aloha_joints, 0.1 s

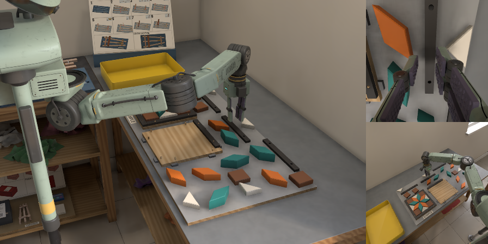R joints 37 103 -93 77 -77 90 -51, 825 19 75, -1 0 -100, 100 1 -1, 26. Torso joints 618. Base. Camera 121 -1293 886, 31 81 -49, 93 -36 -1
[0.643, 1.793, -1.626, 1.340, -1.338, 1.579, -0.888, 0.22, 0.618, 0.000, 0.000, 0.000]

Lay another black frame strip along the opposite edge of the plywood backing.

[0.622, 1.785, -1.635, 1.301, -1.352, 1.572, -0.907, 0.22, 0.618, 0.000, 0.000, 0.000]
